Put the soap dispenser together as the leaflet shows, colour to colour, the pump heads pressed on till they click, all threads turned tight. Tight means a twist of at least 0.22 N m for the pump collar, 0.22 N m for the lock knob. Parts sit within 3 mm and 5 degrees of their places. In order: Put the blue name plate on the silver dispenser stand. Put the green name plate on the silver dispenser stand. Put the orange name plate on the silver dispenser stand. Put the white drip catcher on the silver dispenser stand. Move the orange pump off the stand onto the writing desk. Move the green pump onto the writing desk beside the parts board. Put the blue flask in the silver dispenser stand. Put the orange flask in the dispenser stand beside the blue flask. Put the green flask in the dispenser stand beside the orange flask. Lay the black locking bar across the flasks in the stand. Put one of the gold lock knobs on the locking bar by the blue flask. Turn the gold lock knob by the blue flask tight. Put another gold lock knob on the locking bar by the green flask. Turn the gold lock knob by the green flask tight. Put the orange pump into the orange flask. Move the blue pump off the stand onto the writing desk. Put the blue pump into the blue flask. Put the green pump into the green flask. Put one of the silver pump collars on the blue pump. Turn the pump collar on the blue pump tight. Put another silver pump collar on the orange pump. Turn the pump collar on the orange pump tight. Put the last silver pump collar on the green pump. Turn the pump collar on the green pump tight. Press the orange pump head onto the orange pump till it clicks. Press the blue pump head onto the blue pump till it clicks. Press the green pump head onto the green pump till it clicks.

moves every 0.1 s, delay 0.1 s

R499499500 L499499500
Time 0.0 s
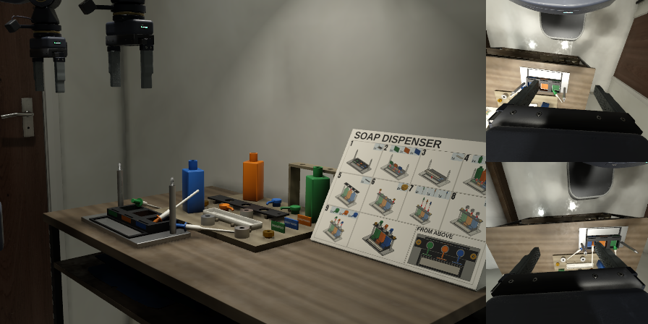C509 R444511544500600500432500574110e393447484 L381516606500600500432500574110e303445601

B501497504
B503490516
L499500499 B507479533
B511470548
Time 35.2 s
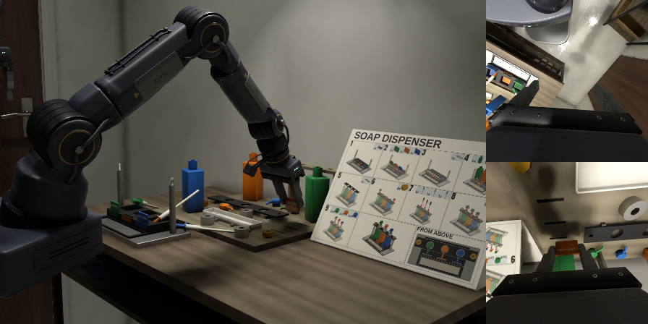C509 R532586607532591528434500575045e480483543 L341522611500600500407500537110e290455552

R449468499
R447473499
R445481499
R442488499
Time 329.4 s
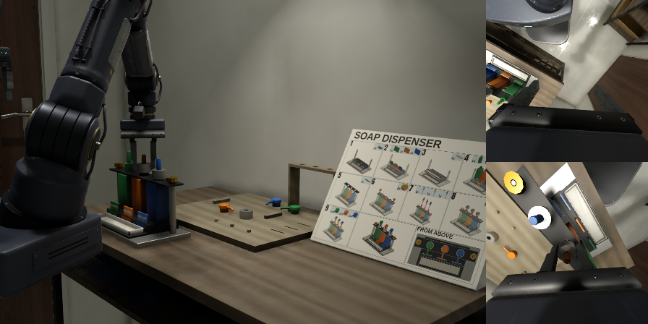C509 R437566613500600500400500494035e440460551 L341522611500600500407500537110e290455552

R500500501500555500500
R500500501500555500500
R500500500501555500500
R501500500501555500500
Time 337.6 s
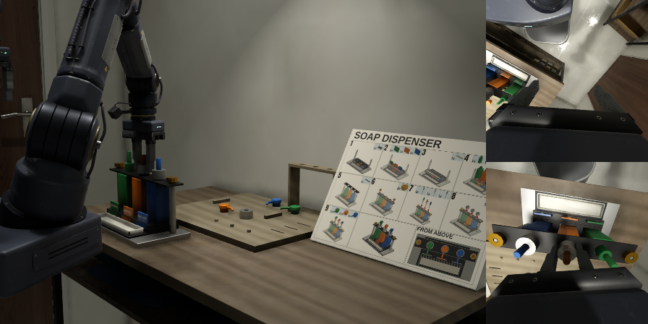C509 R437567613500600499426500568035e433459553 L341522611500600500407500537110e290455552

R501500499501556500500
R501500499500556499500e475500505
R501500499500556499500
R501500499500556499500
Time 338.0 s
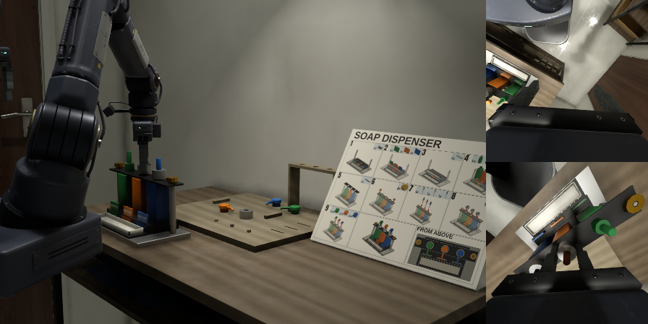C509 R437567613500600500496500600035e425459554 L341522611500600500407500537110e290455552

R501500499500555500500
R501500499500556500500
R500500499500556499500
R500500499500556499500
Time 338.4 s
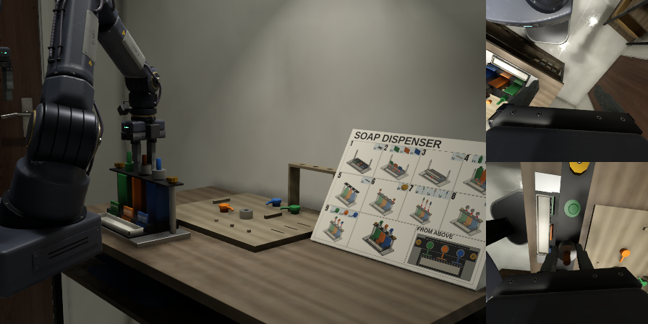C509 R437567613499600500569501573035e415460556 L341522611500600500407500537110e290455552

R500500499500556499500
R501500499500556499500
R501500499500544499500
R500500499500523500500
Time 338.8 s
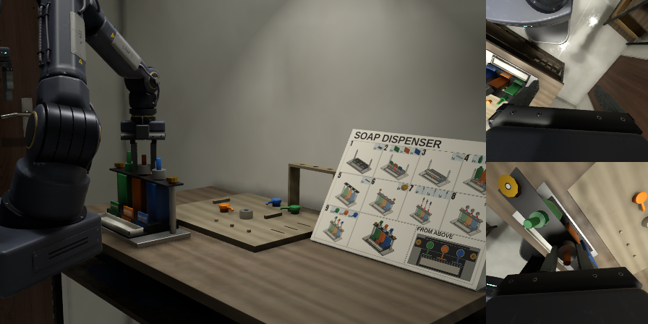C509 R437567613500600500600500501034e405463559 L341522611500600500407500537110e290455552

hold
hold
R500500499501500500510
R500500499501500500509
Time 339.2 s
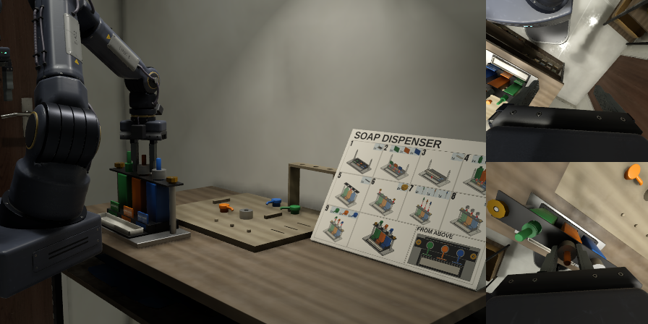C509 R437567613500600500598500481034e402464560 L341522611500600500407500537110e290455552

hold
hold
R501500499500496500500
R501499499500477500500
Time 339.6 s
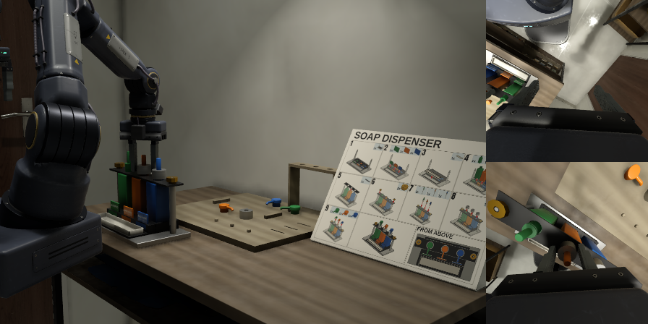C509 R437568613500600500598500481043e402464559 L341522611500600500407500537110e290455552

R500499499500457500500
R500499499500446500500
R500499498500444500500
R501499499500444500500
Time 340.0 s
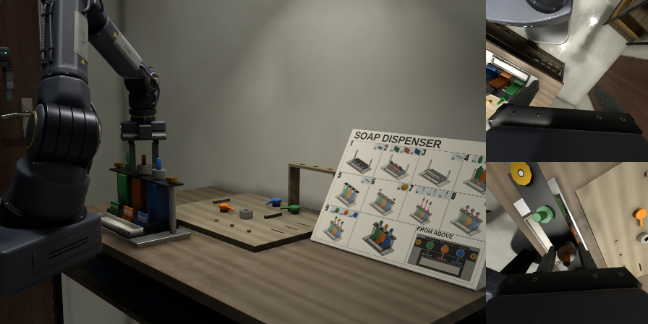C509 R437568613500600500592500540043e409461558 L341522611500600500407500537110e290455552

R501500499500444500500
R500500499500444500500
R500499499500445500500
R500499499500443500500
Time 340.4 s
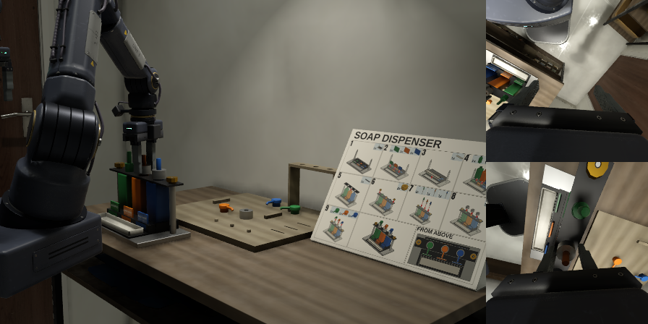C509 R437568613500600500536500593043e418459555 L341522611500600500407500537110e290455552

R500499499500444501500
R500499499500444501500
R500499499500444500500
R500500499500444500500
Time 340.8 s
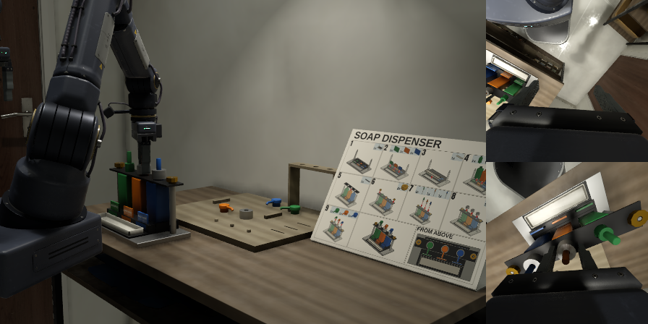C509 R437568613500600500458500591043e428459554 L341522611500600500407500537110e290455552

R500500498500444500500
R501499499500444500500
R500499499500444500500
R500499499500445500500
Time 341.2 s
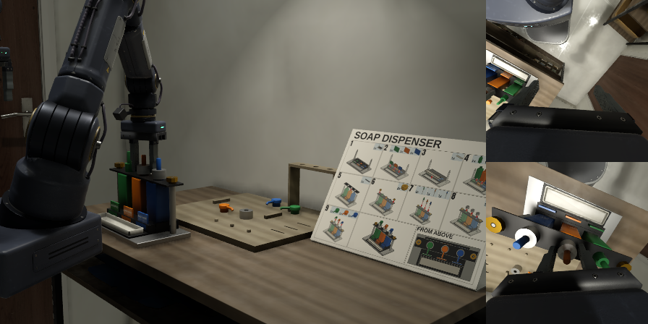C509 R438567613500600500406500533043e435460552 L341522611500600500407500537110e290455552

R500500499500444500500
R500500499500445500500
R500500499500445500500
R500499499500443500500
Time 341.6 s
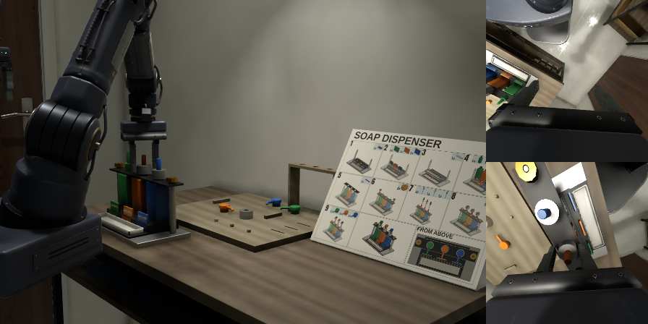C509 R437568613500600500411500455043e442461551 L341522611500600500407500537110e290455552

R500499499500448500500
R500499499500467500500
R500499499500487500500
hold
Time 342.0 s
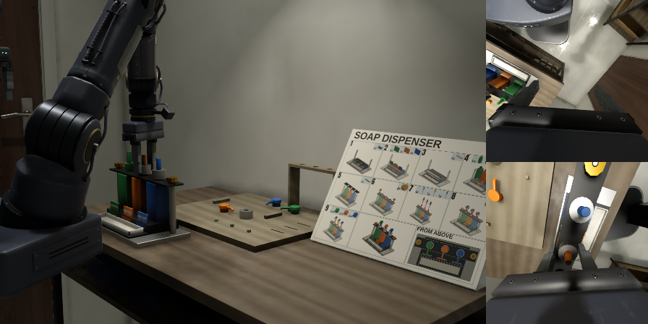C509 R438568613500600500451500413043e448463550 L341522611500600500407500537110e290455552

R500500499500500500481
hold
hold
hold
R500499499500504500500
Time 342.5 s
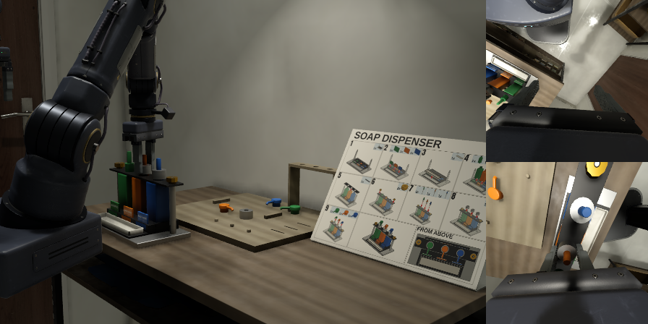C509 R437568613500600500452500412035e448463551 L341522611500600500407500537110e290455552

R500499499500522500500
R500499499500541500500
R500499499500551500500
R500499499500553500500
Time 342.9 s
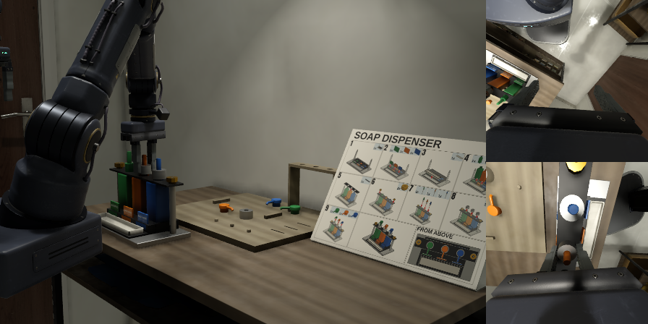C509 R437568613500600500428500430035e446462551 L341522611500600500407500537110e290455552

R500499500501554500500e482495503
R500499500501553500500
R500499500501554500500
R500500500501554500500
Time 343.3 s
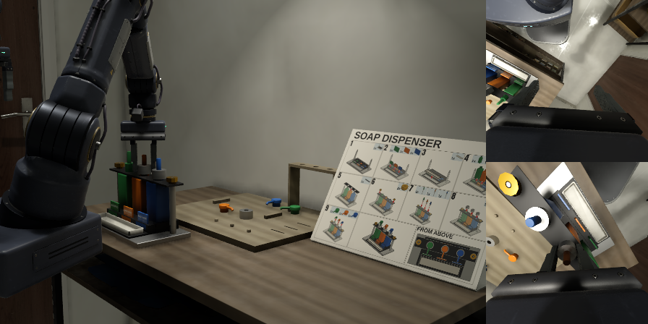C509 R437568613500600499400500498035e439460552 L341522611500600500407500537110e290455552

R500500500501554500500
R500500500501554500500
R500500500501554500500
R500500500501554500500
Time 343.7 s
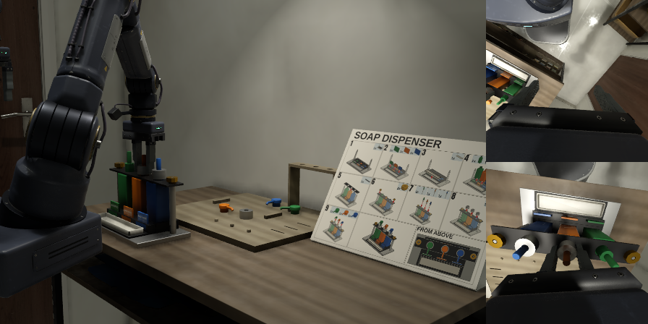C509 R437568613500600499427500568035e432459553 L341522611500600500407500537110e290455552

R500500500501554500500
R500500500501554500500
R500500499501553499500
R500500499501554499500
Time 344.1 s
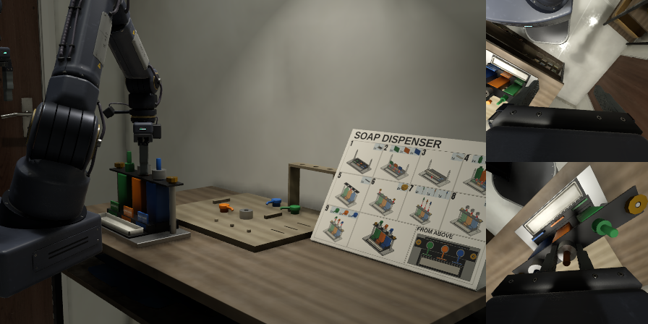C509 R437568613500600499494501600035e425459555 L341522611500600500407500537110e290455552

R501500499501553499500
R501500500501551500500
R501499500501541500500
R500499500501527499500
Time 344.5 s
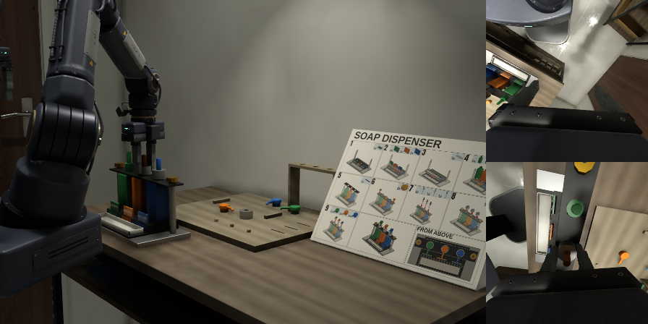C509 R437568613499600499565501576035e416460556 L341522611500600500407500537110e290455552

R500499499501520499500
R501499499501518499500
R501499499501512499500
R501499500
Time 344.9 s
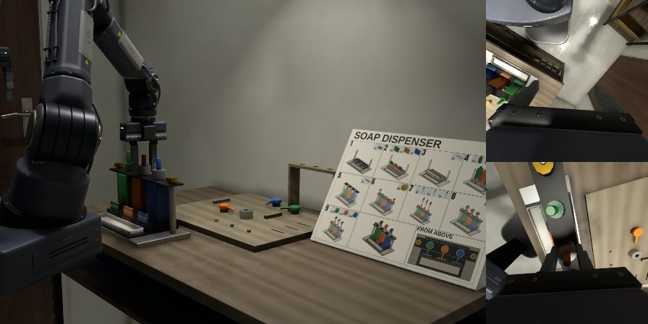C509 R437568613499600500586501550035e412461557 L341522611500600500407500537110e290455552

hold
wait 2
R501499500500501500510
R501499500500501500509
R501499499501501499500
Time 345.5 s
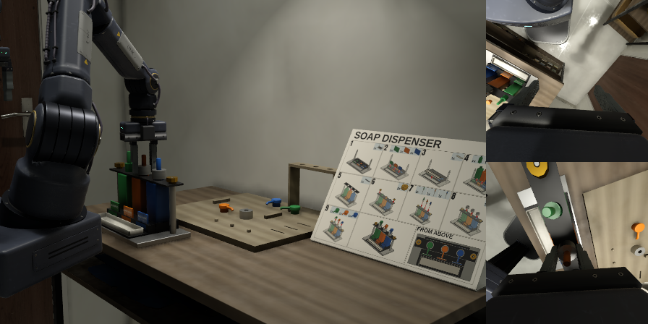C509 R437568613499600499588501547035e412461558 L341522611500600500407500537110e290455552

R500500498
hold
hold
hold
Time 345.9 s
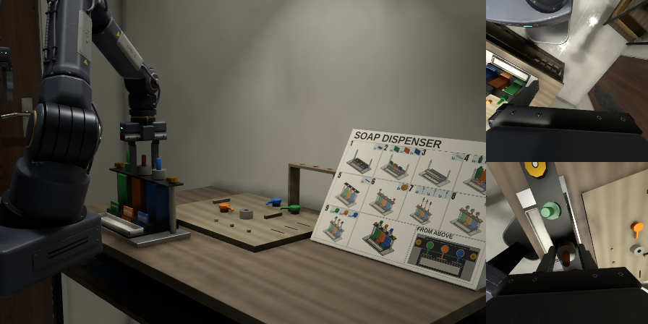C509 R437568613500600500589500546044e411461557 L341522611500600500407500537110e290455552

hold
R500499499
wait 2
R500496499
R500491499
R500481499
R501472499500499500500
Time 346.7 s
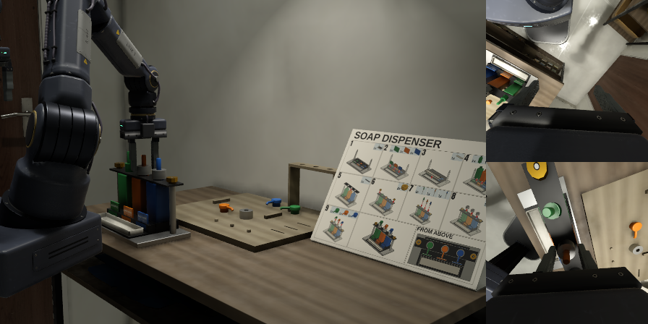C509 R437566613500600500589500546044e411460556 L341522611500600500407500537110e290455552

R503466499500495500500
R505464499500490500504
R509469500500480500500
R514477501500471500500
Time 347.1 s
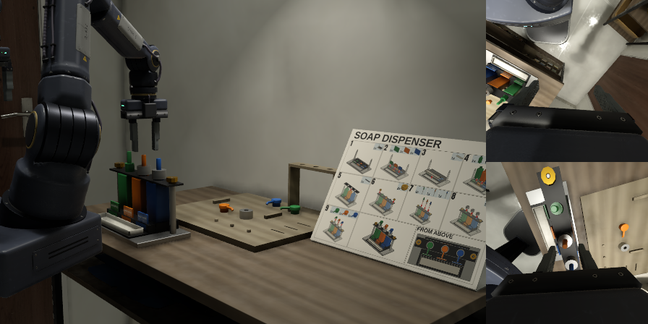C509 R439552613500600500584500555044e413456550 L341522611500600500407500537110e290455552

R520488502499463500500
R522495502499458500500
R523499502500454500500
R523499502501453500500
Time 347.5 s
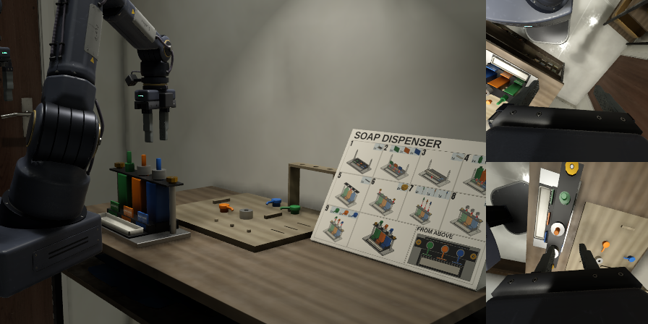C509 R447548615500600499543500590048e421455548 L341522611500600500407500537110e290455552

R522500502500454500500
R523499502500453500500
R522500502500454500500
R522499502500454500500
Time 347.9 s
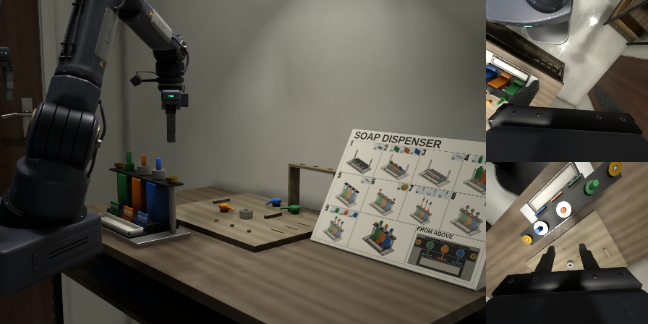C509 R456548616500600500478500597048e431457548 L341522611500600500407500537110e290455552

R522500502500454500500e516506503
R523499502500453500500
R522500502500454500500
R523499502500454500500
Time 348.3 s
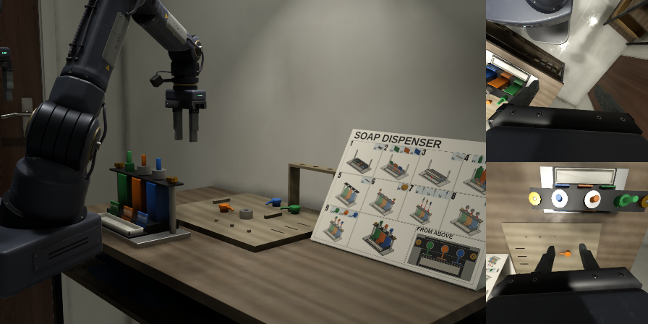C509 R465548617500600500423500564048e439459549 L341522611500600500407500537110e290455552

R523500502500453500500
R522500502500453500500
R522500502500453500500
R522499502500453500500
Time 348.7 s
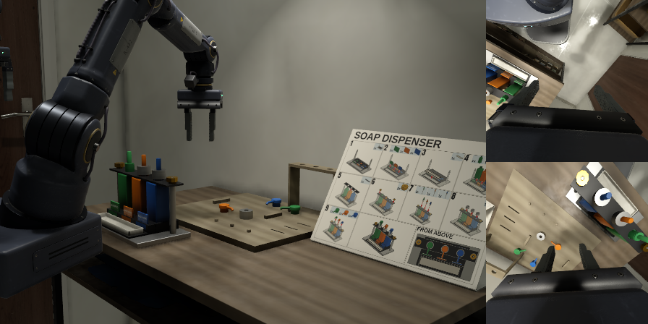C509 R475548618500600499400500503048e447462550 L341522611500600500407500537110e290455552

R523499502501453500500
R522499502501454500500
R523502503500454500500
R522507503500454500500
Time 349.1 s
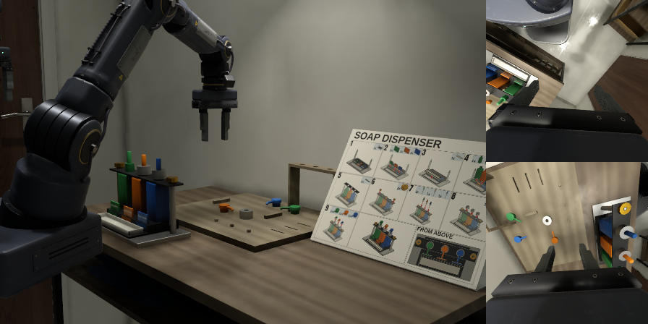C509 R484548620500600500419500441048e454466550 L341522611500600500407500537110e290455552

R522517502500454500500
R522528502501454500500
R521541502501455500500
R521550502500457499500
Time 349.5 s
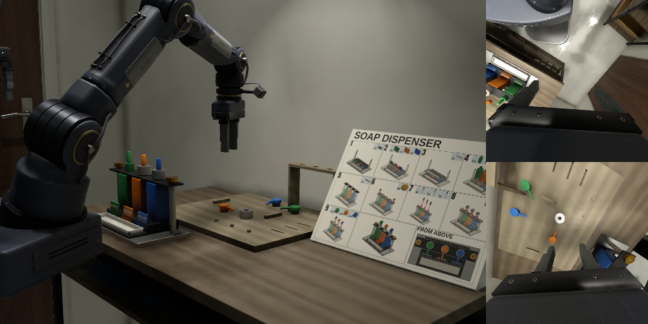C509 R493557621499600500472500404048e462472553 L341522611500600500407500537110e290455552

R520555502500459499500
R518556502501461500500
R515551501501467500500
R511543501501475500500
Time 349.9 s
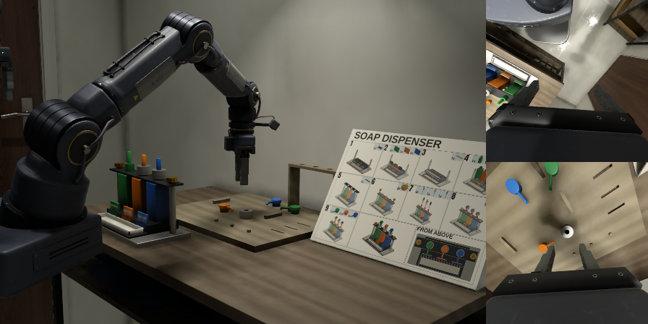C509 R501579622500600500528500404048e471484558 L341522611500600500407500537110e290455552

R506530501500485500500
R503519499500493499500
R501507500
hold
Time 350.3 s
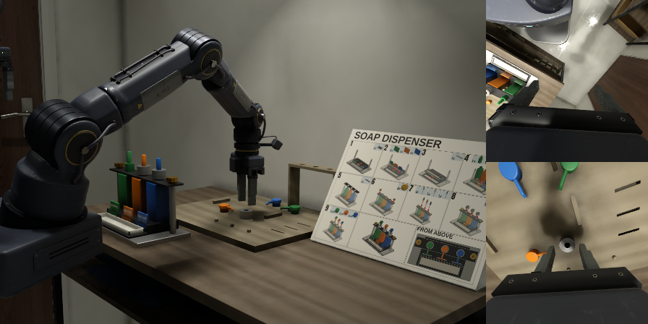C509 R504591623500600500546500411048e476493560 L341522611500600500407500537110e290455552

R500499499
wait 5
R499499500
hold
hold
R499499499
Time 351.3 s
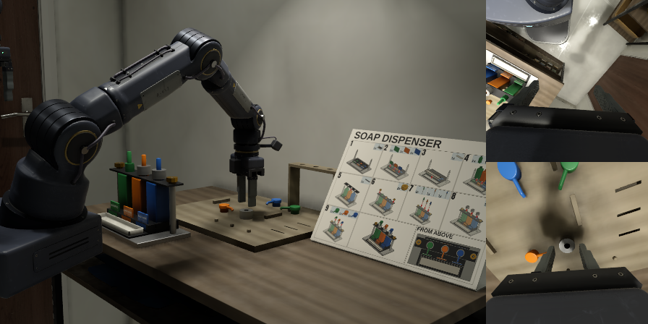C509 R504591623500600500546500411048e476493561 L341522611500600500407500537110e290455552

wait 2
R499503499
R499508499
R499514499
R499517499
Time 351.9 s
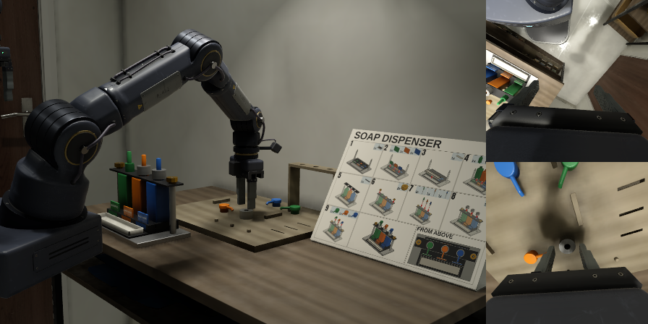C509 R504593623500600500546500411048e476494561 L341522611500600500407500537110e290455552

R499515499
R499511499
hold
hold
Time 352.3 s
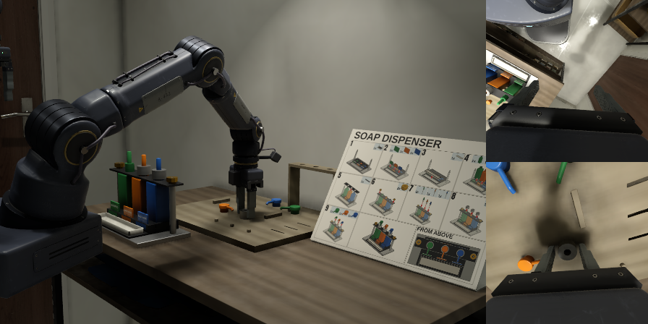C509 R504599623500600500546500411048e477497562 L341522611500600500407500537110e290455552

R500499500500500501483
hold
hold
hold
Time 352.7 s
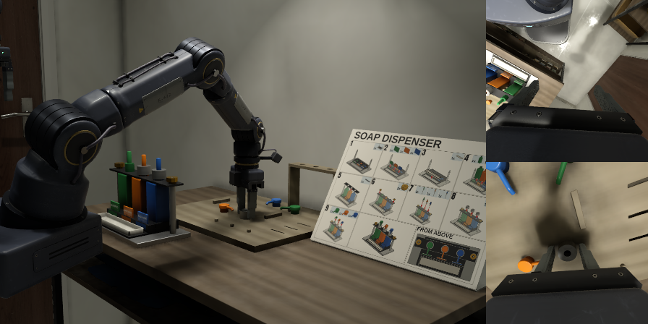C509 R504599623499600500546500411045e477498563 L341522611500600500407500537110e290455552

hold
R499499499
hold
R499499499500500499495
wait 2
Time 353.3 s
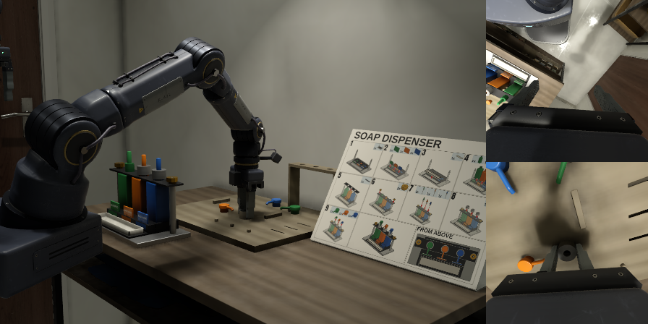C509 R504599623500600500546500411035e477498563 L341522611500600500407500537110e290455552

hold
R498496499e497497501
R495492499501499500500e496493500
R487484500501498500500
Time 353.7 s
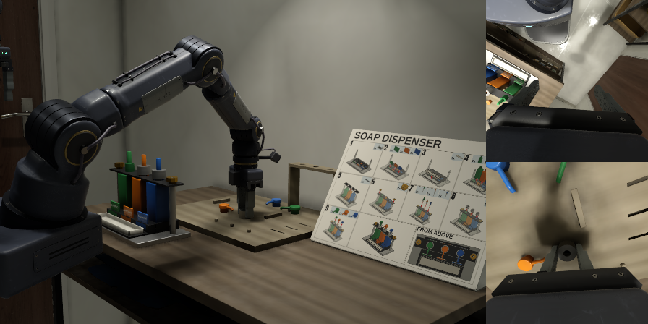C509 R503599623500600500546500411035e476497563 L341522611500600500407500537110e290455552

R478478501500496500500
R466472502500494500500
R456467503500492500500
R450465503500491500500
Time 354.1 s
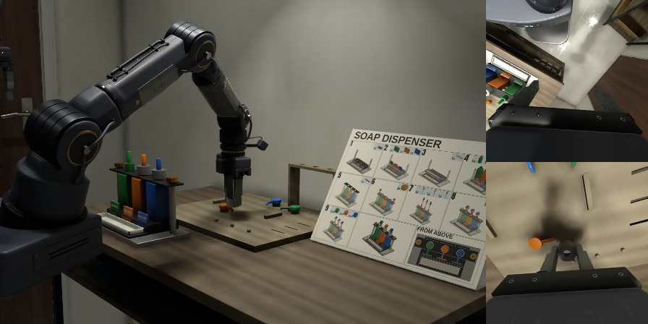C509 R493589623500600500552500414035e472489561 L341522611500600500407500537110e290455552

R447464503499491500500
R447465502499491501500
R447465502500491501500
R447465502500491500500
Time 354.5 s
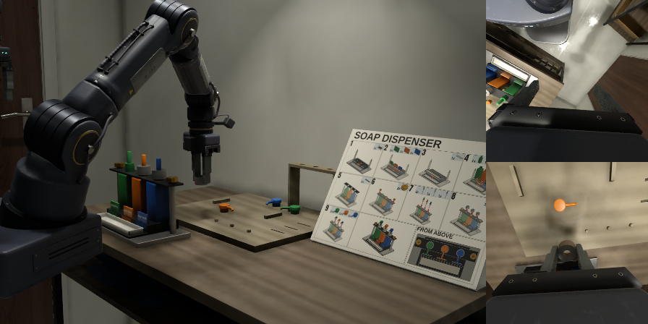C509 R471575625500600500563500422035e464477558 L341522611500600500407500537110e290455552

R446464503500491500500
R447465503500491500500
R447465503500491500500
R447465503500490500500
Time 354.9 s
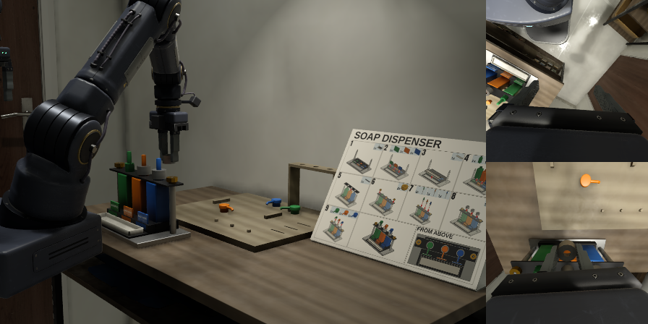C509 R449561626501600500572500431035e455469555 L341522611500600500407500537110e290455552

R450468502499491501500
R457474502500492501500
R465483501500494500500
R478495500500496500500
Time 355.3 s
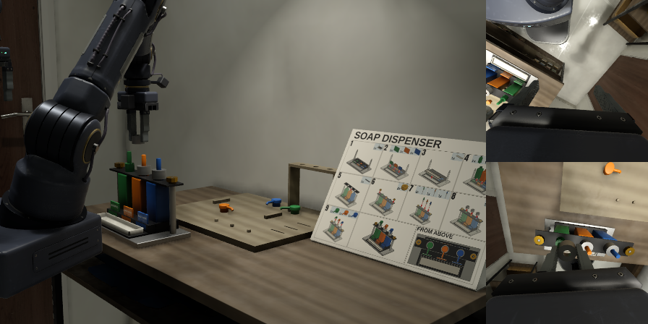C509 R430549627500600500580500440035e448465555 L341522611500600500407500537110e290455552

R487504500
R495509500
R499511499
R501509499
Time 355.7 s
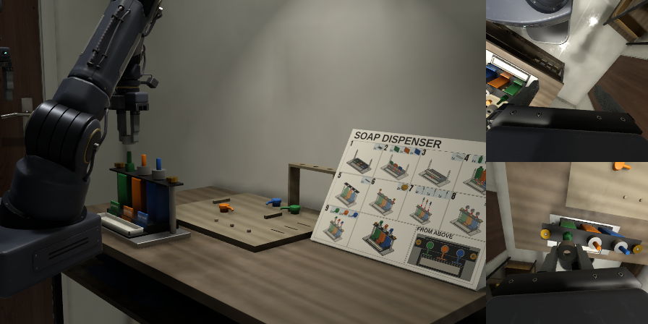C509 R425550627500600500582500442035e446466556 L341522611500600500407500537110e290455552

R501506499
R500502499
hold
hold
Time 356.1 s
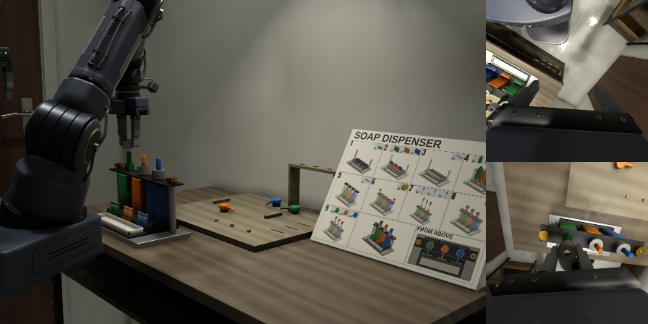C509 R425553627500600500582500442035e446466557 L341522611500600500407500537110e290455552

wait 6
R500500499
R501502498
R501505498
R500505498500500501500
R500505499
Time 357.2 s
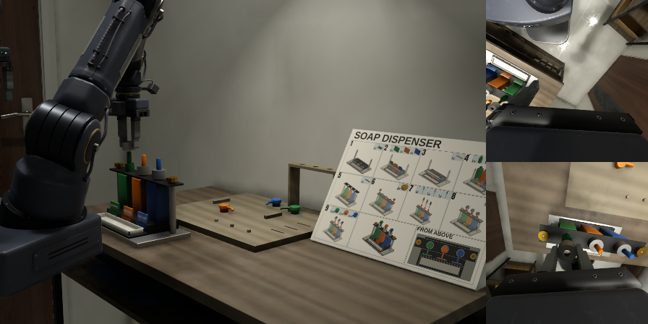C509 R425554627500600500582500442035e446466557 L341522611500600500407500537110e290455552

R500505499
R500505499
R500505499
R500505499
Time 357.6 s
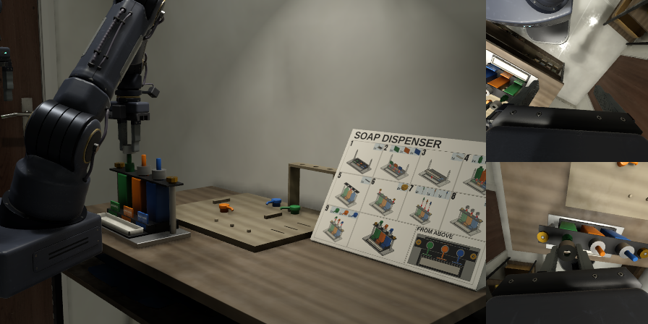C509 R425556627499600500582500442035e447467558 L341522611500600500407500537110e290455552

R500505499
R500505499
R500505498
R500505498
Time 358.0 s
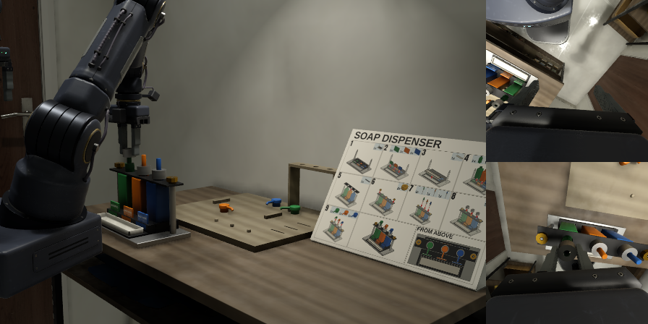C509 R425559627499600500582500442035e447468559 L341522611500600500407500537110e290455552

R500505499
R500505500
R500505499
R500505499
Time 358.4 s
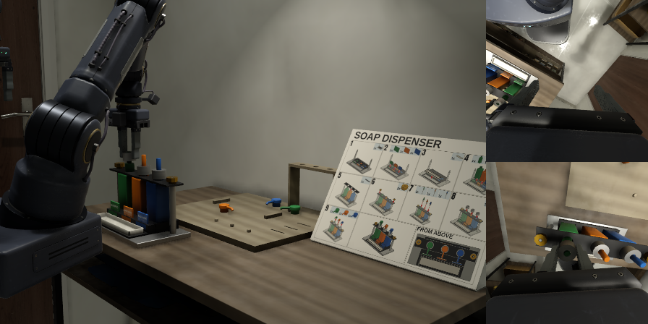C509 R425561627499600500582500442035e447468560 L341522611500600500407500537110e290455552

R500505498
R500505499
R500505499e496500503
R500505499e496500503
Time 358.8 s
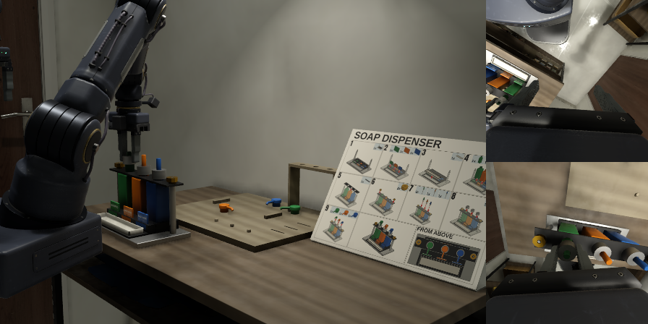C509 R425564627499600500582500442035e447469561 L341522611500600500407500537110e290455552

R500505499
R500504499
hold
R500499499
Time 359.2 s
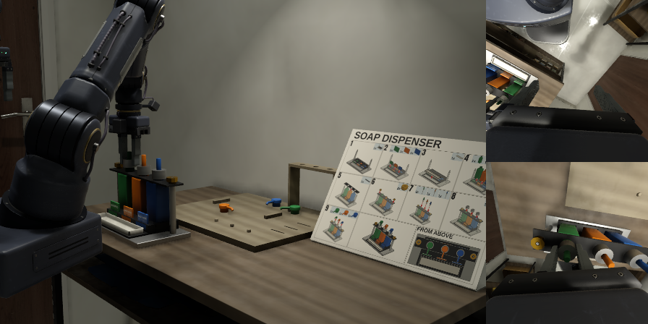C509 R425565627499600500582500442035e446469562 L341522611500600500407500537110e290455552

hold
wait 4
R500500499500523500500
R500500499500546500500
R499500499500557499500
